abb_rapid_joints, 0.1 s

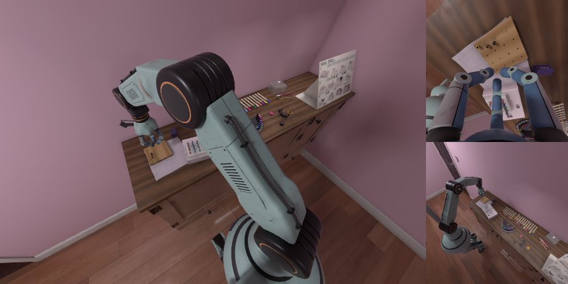R joints -19 34 79 -3 61 81, 538 189 119, 0 0 -100, 49 -87 0, 14, tips 0 -15 147, 13 7 147, -13 8 147. Torso joints 290. Base. Head -31 52. Camera 36 171 645, 53 -32 -78, -52 -85 0
MoveAbsJ [-19.4,33.8,79.2,-2.8,60.7,81.4], vmax, fine, tool0;
g_MoveTo 13.6;
Set_thumb [0.0,-14.8,146.9];
Set_index [12.8,7.3,146.7];
Set_middle [-12.8,7.6,146.7];
Set_torso [290.2];
Set_base [0.0,0.0,0.0];
Set_head [-31.4,51.5];

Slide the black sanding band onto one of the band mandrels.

MoveAbsJ [-21.7,38.6,74.5,-2.8,60.3,85.9], vmax, fine, tool0;
g_MoveTo 13.9;
Set_index [13.1,7.4,146.8];
Set_middle [-12.5,7.3,146.3];
Set_base [-0.1,-0.1,0.0];
